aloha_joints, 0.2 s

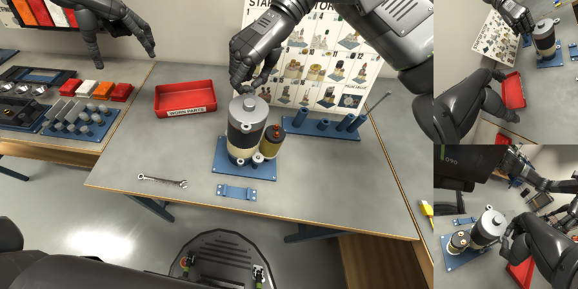R joints 100 18 -68 77 128 -96 -63, 440 9 1019, -8 8 -99, -66 74 12, 1, tips 17 34 106, 19 56 107, 6 44 72, -10 40 64, -21 39 57. L joints 106 66 -63 101 111 -86 -14, 459 278 1064, 0 -1 -100, -57 82 -1, 94, tips 15 8 124, 24 -101 125, 6 -102 125, -10 -41 66, -21 -39 59. Torso joints 196. Base. Camera 141 17 1265, 53 11 -84, 17 -98 -2
[1.844, 1.156, -1.103, 1.769, 1.931, -1.497, -0.242, 0.98, 0.015, 0.008, 0.124, 0.024, -0.101, 0.125, 0.006, -0.102, 0.125, -0.010, -0.041, 0.066, -0.021, -0.039, 0.059, 1.748, 0.311, -1.180, 1.338, 2.231, -1.667, -1.092, 0.01, 0.017, 0.034, 0.106, 0.019, 0.056, 0.107, 0.006, 0.044, 0.072, -0.010, 0.040, 0.064, -0.021, 0.039, 0.057, 0.196, 0.000, 0.000, 0.000]

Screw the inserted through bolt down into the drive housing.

[1.846, 1.158, -1.102, 1.770, 1.932, -1.498, -0.242, 0.98, 0.015, 0.008, 0.124, 0.024, -0.101, 0.125, 0.006, -0.102, 0.125, -0.010, -0.041, 0.066, -0.021, -0.040, 0.059, 1.767, 0.498, -1.217, 1.629, 2.082, -1.318, -0.611, 0.00, 0.018, 0.036, 0.104, 0.019, 0.053, 0.105, 0.006, 0.044, 0.069, -0.010, 0.040, 0.061, -0.020, 0.040, 0.055, 0.195, 0.000, 0.000, 0.000]
